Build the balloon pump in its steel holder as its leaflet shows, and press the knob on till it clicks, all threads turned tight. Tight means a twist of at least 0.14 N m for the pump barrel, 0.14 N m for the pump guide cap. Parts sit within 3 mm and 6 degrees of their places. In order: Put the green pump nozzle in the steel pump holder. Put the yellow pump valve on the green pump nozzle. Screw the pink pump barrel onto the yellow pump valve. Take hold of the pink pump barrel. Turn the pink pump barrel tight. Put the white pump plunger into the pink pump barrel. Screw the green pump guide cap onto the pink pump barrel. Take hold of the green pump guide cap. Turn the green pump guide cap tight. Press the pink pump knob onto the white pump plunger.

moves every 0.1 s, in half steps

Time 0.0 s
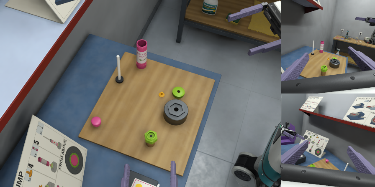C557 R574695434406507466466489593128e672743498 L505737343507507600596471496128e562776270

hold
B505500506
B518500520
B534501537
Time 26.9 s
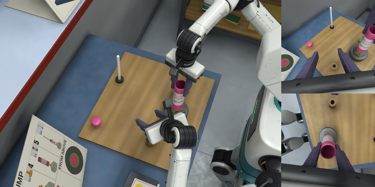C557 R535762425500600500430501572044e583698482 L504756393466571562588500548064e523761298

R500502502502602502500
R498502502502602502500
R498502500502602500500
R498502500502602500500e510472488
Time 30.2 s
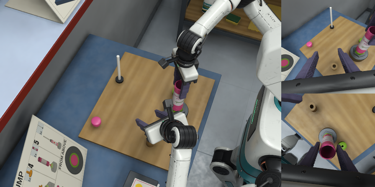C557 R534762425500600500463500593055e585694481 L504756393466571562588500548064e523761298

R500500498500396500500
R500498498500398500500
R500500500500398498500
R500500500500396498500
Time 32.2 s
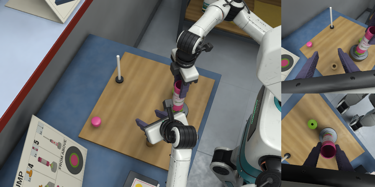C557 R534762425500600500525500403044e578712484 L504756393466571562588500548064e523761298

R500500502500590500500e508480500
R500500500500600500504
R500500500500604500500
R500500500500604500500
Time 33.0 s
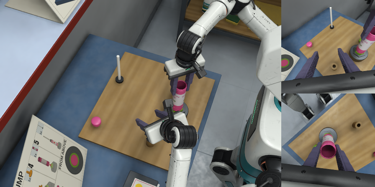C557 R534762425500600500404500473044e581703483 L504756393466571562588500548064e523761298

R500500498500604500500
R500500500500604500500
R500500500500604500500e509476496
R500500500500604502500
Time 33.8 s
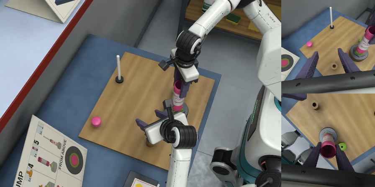C557 R535762425501600500475500597044e584694481 L504756393466571562588500548064e523761298

R500500498500604502500
R498500498500604502500
R498500500500602502500 L500500500
R498500500500602502500e514470487
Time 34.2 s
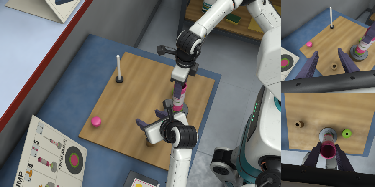C557 R535762425501600500551500586044e586689479 L504756393466571562588500548064e523761298

R498498500500604502500
R498498500500604502500
R498500500500604502500
R498500500502604502500
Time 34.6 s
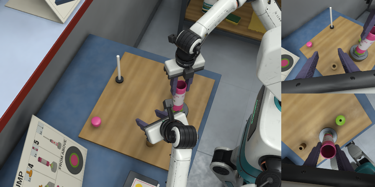C557 R535762425501600499594500534044e589683475 L504756393466571562588500548064e523761298

R498498498502602502500
R498498500502602502500e517466472
R498500500500604502500
R498500500500580502511
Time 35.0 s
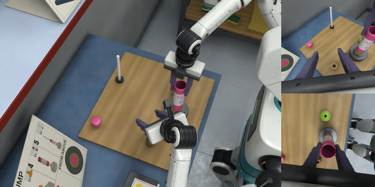C557 R535763425501600499587499450044e592677470 L504756393466571562588500548064e523761298

R498498500500538502500
hold
hold
hold
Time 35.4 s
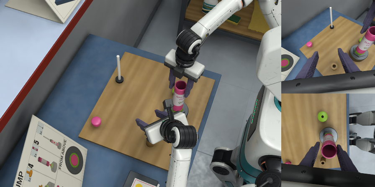C557 R534762425500600500582500442055e593675469 L504756393466571562588500548064e523761298

hold
hold
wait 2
R502502500502454500500
R502502500502408500500
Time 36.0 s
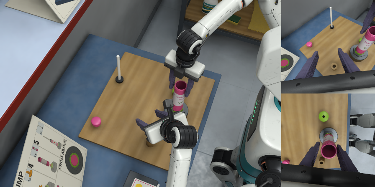C557 R534762425500600500589500454055e592676470 L504756393466571562588500548064e523761298

R500502500500394500500
R500500500500392500500
R500500500500392500500
R500500500500392498500e489526518
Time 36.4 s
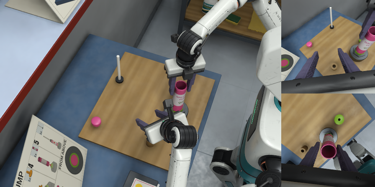C557 R534762425500600500594500534055e589683476 L504756393466571562588500548064e523761298

R500500500500392498500
R500500500500392500500
R500502500500394500500
R502502500500394500500
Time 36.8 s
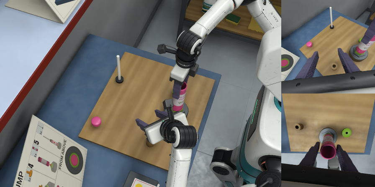C557 R534762425500600500539500592055e586690479 L504756393466571562588500548064e523761298

R500500500498392500500e492522512
R500500500498392500500
R500500500500392500500
R500500500500392500500
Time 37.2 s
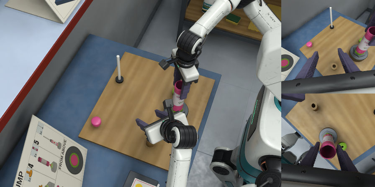C557 R535762425500600500459500591055e584695481 L504756393466571562588500548064e523761298

R500500500500392500500
R502502500500392500500e493520505
R502502500500394500500
R500500500500394500500
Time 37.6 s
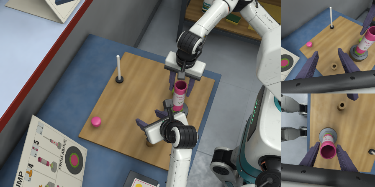C557 R535763425500600500405500532055e582700483 L504756393466571562588500548064e523761298

R500500498500392500500
R500500500500392500500e492518502
R500500500500392500500
R500500500500392500500
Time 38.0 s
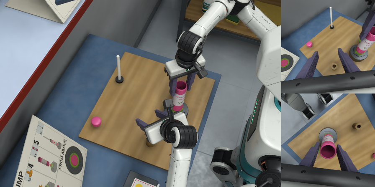C557 R535763425500600500412500452055e581705484 L504756393466571562588500548064e523761298

R500502500500392500500
R500502500502392500500e494512499
R500500500500392500500
R500500500500392500500
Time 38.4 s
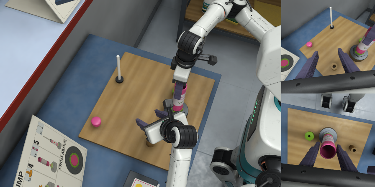C557 R535763425500600500476500403055e579709484 L504756393466571562588500548064e523761298

R500500500500392500500
R500500500502400500484
R500500500502440500500
R500500500500486500500
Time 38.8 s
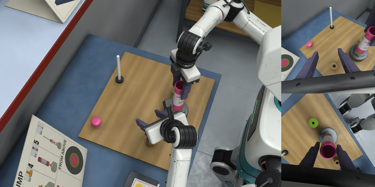C557 R535763425500600500542500409052e578713484 L504756393466571562588500548064e523761298

R500500500500526500500
R500500500500556500500e506484501
R500500500500580500500
R500500500500596500493
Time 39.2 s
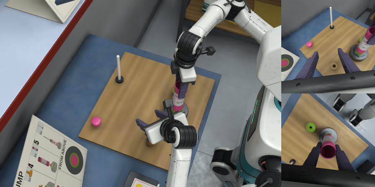C557 R535763425500600500506500400044e579710484 L504756393466571562588500548064e523761298

R500500500500604500500
R500500500500604500500
R500500500500604500504e508478498
R500500500500604500500
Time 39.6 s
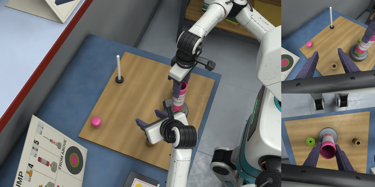C557 R535763425500600500433500426044e580707484 L504756393466571562588500548064e523761298

R500500500500602500500
R500500500500602500500
R500500500500604500500
R500500498500604500500e509476496
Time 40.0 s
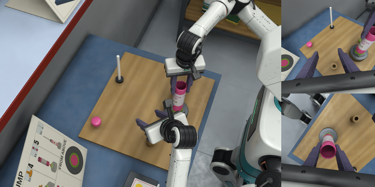C557 R535763425500600500400500495044e581703484 L504756393466571562588500548064e523761298

R500500498500604500500
R500500500500604500500
R500500500500602500500
R500500500500602500500
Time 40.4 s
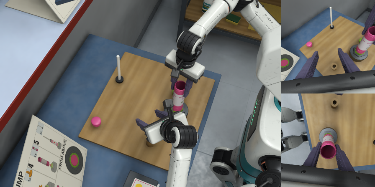C557 R535763425500600500426500568044e583698483 L504756393466571562588500548064e523761298

R500500500502604500500e510470490
R500500500502604500500
R500500500500604500500
R500500500500604500500
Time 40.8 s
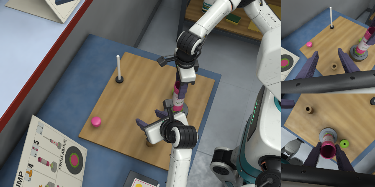C557 R535763425500600500497500600044e585693481 L504756393466571562588500548064e523761298

R500500500502604500500
R500500500502602500500
R500500500500602500500e513468485
R500500500500604500500
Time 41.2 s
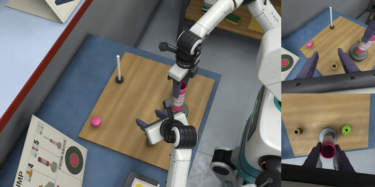C557 R535763425500600500569500573044e588687478 L504756393466571562588500548064e523761298

R500500500502604500500
R500500500502604500500
R500500500500604500500
R500498500500602500500
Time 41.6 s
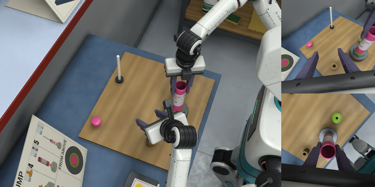C557 R535763425500600500600500502044e590681474 L504756393466571562588500548064e523761298

R500498500500602500500
R500498498500596500511
R500500498500560500500
R500500498500520500500
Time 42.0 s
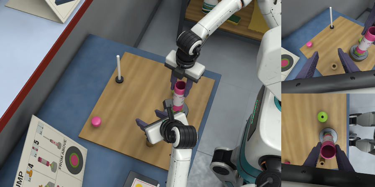C557 R535763425500600500581500441044e592676470 L504756393466571562588500548064e523761298

hold
R500498500
hold
hold
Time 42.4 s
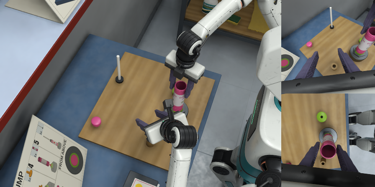C557 R535763425500600500580500440055e592676469 L504756393466571562588500548064e523761298

hold
R500502500500454500500e497508507
R500502500500408500500
R500500500500394500500
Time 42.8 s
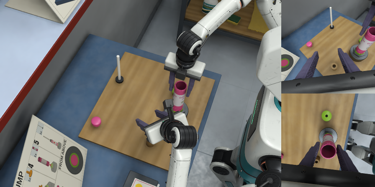C557 R535763425500600500596500471055e591678471 L504756393466571562588500548064e523761298

R500500502500394500500
R500500500500392500500
R502502500500392500500
R500502500500392500500
